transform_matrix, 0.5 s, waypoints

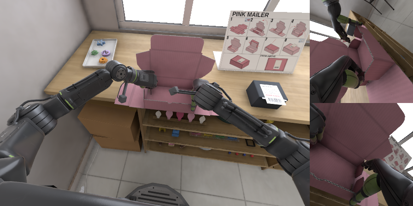R 524 -104 871, 20 -4 -98, 98 -8 21, 96, tips 15 -13 123, 21 106 124, 4 107 125, -12 107 122, -27 101 104. L 578 102 844, 49 0 -87, -10 99 -6, 0, tips 13 -42 123, 16 -53 126, 6 -45 63, -10 -43 56, -22 -41 51. Base. Head 8 53. Camera 91 10 1370, 60 8 -80, 14 -99 0
right matrix: 0.082 0.975 0.205 0.524 0.996 -0.075 -0.040 -0.104 -0.023 0.207 -0.978 0.871; gripper: 0.096; thumb: 0.015 -0.013 0.123; index: 0.021 0.106 0.124; middle: 0.004 0.107 0.125; ring: -0.012 0.107 0.122; little: -0.027 0.101 0.104
left matrix: -0.865 -0.097 0.492 0.578 -0.113 0.994 -0.004 0.102 -0.489 -0.060 -0.870 0.844; gripper: 0.000; thumb: 0.013 -0.042 0.123; index: 0.016 -0.053 0.126; middle: 0.006 -0.045 0.063; ring: -0.010 -0.043 0.056; little: -0.022 -0.041 0.051
base: 0.000 0.000 0.000
head: 0.141 0.924

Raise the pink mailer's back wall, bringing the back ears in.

right matrix: 0.081 0.975 0.206 0.526 0.996 -0.075 -0.040 -0.104 -0.023 0.208 -0.978 0.862; thumb: 0.016 -0.011 0.123; ring: -0.012 0.107 0.121; little: -0.028 0.104 0.102
left matrix: -0.875 -0.105 0.473 0.578 -0.116 0.993 0.006 0.105 -0.471 -0.050 -0.881 0.826; thumb: 0.019 -0.070 0.108; index: 0.023 -0.021 0.108; little: -0.021 -0.041 0.052
head: 0.143 0.922
